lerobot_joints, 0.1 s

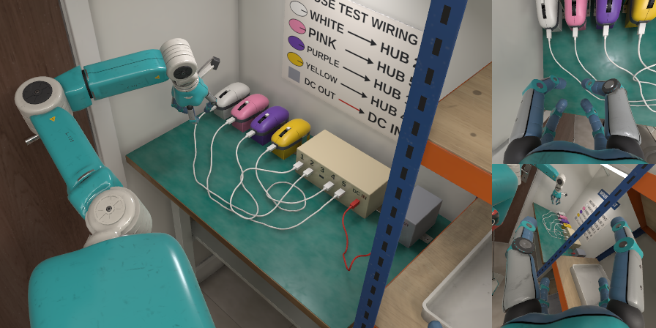R joints 41 64 16 128 125 -62 86, 338 -195 380, 20 97 -15, 97 -21 -9, 126, tips 0 -73 123, 72 0 123, 0 72 123, -72 0 123. L joints 108 129 -99 111 -96 82 -20, 315 657 174, 23 33 -92, 91 -40 9, 35, tips 0 24 123, 24 0 123, 0 -24 123, -24 0 123. Torso joints 332. Base. Camera 31 -413 1011, 26 68 -68, 93 -37 0
{"right_j1.pos": 41.3, "right_j2.pos": 64.3, "right_j3.pos": 16.0, "right_j4.pos": 127.8, "right_j5.pos": 125.5, "right_j6.pos": -61.7, "right_j7.pos": 86.4, "right_grip.pos": 100, "right_thumb_x.pos": 0.0, "right_thumb_y.pos": -72.6, "right_thumb_z.pos": 123.2, "right_index_x.pos": 72.4, "right_index_y.pos": 0.0, "right_index_z.pos": 123.3, "right_middle_x.pos": 0.0, "right_middle_y.pos": 72.4, "right_middle_z.pos": 123.3, "right_ring_x.pos": -72.4, "right_ring_y.pos": 0.0, "right_ring_z.pos": 123.3, "left_j1.pos": 108.3, "left_j2.pos": 129.2, "left_j3.pos": -99.0, "left_j4.pos": 111.2, "left_j5.pos": -96.0, "left_j6.pos": 82.4, "left_j7.pos": -20.0, "left_grip.pos": 28, "left_thumb_x.pos": 0.0, "left_thumb_y.pos": 24.2, "left_thumb_z.pos": 123.0, "left_index_x.pos": 24.5, "left_index_y.pos": 0.0, "left_index_z.pos": 122.8, "left_middle_x.pos": 0.0, "left_middle_y.pos": -24.1, "left_middle_z.pos": 122.9, "left_ring_x.pos": -24.2, "left_ring_y.pos": 0.0, "left_ring_z.pos": 123.1, "t1.pos": 332.5, "forward.pos": 0.0, "left.pos": 0.0, "turn_left.pos": 0.0}

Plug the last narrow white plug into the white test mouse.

{"done": true}
